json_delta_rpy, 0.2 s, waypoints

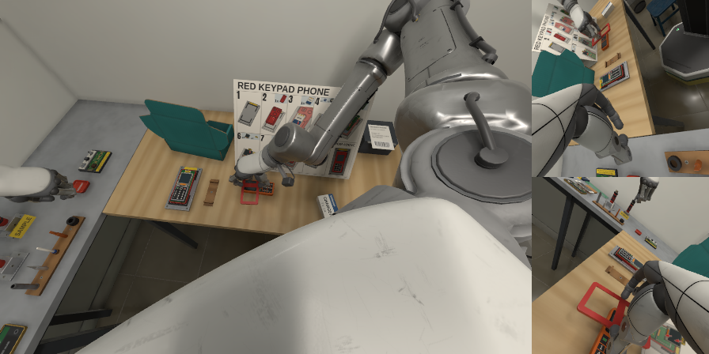R 397 -132 867, 0 3 -100, 54 84 3, 29, tips 14 18 124, 17 80 124, 7 47 72, -11 45 64. L 563 338 959, 29 19 -94, 16 96 24, 2, tips 17 -37 122, 19 -64 124, 7 -47 81, -11 -43 71. Base. Head -29 60. Camera 114 -32 1442, 43 -24 -87, -48 -87 0

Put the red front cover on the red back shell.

{"right": {"position": {"x": 64.7, "y": 103.6, "z": 2.0}, "rotation": {"roll": -0.1, "pitch": -0.6, "yaw": -0.4}, "grip": 0.14, "thumb": {"thumb_x": 0.8, "thumb_y": 4.2, "thumb_z": -0.9}, "index": {"index_x": 0.5, "index_y": -4.2, "index_z": -0.9}, "middle": {"middle_x": 0.0, "middle_y": 0.0, "middle_z": 0.8}, "ring": {"ring_x": 0.0, "ring_y": 0.0, "ring_z": 0.8}}, "left": {"position": {"x": -0.8, "y": -0.6, "z": -0.5}, "rotation": {"roll": 0.1, "pitch": 0.5, "yaw": 0.0}, "thumb": {"thumb_x": 0.5, "thumb_y": -0.8, "thumb_z": 0.0}, "index": {"index_x": 0.0, "index_y": 0.1, "index_z": -0.1}, "middle": {"middle_x": 0.0, "middle_y": -0.1, "middle_z": 0.2}, "ring": {"ring_x": 0.0, "ring_y": 0.0, "ring_z": -0.4}}, "base": {"forward": 0.1, "left": 0.2, "turn_left": 0.0}, "head": {"pan": 0.2, "tilt": -0.1}}
